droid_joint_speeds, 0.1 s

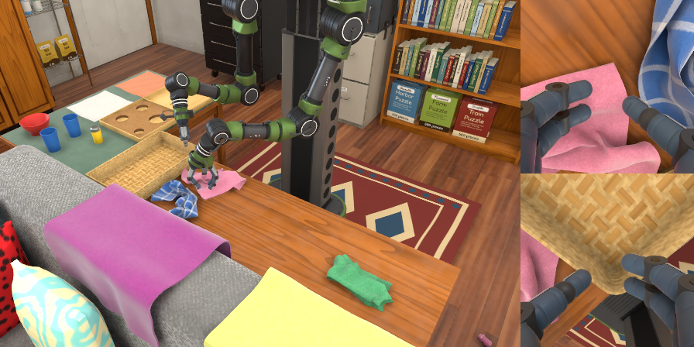R joints 19 -6 126 37 -99 126, 426 -273 117, 0 0 -100, -67 -74 0, 27, tips 0 -23 146, 12 21 147, -12 22 147. L joints -29 16 89 10 -66 164, 552 -62 59, 0 0 -100, 72 -70 0, 26, tips 0 22 145, 12 -21 146, -12 -21 146. Torso joints 539. Base. Camera 1434 865 1065, -64 -48 -61, -59 81 -2

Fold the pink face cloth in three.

[0.00, 0.00, 0.00, 0.00, 0.00, 0.00, 0.79, 0.000, 0.000, 0.000, 0.000, 0.000, 0.000, 0.000, 0.000, 0.000, -0.01, -0.01, -0.11, 0.00, 0.12, -0.02, 0.77, 0.000, 0.018, -0.001, 0.000, -0.027, -0.004, 0.000, -0.025, -0.002, 0.000, 0.000, 0.000, 0.00]
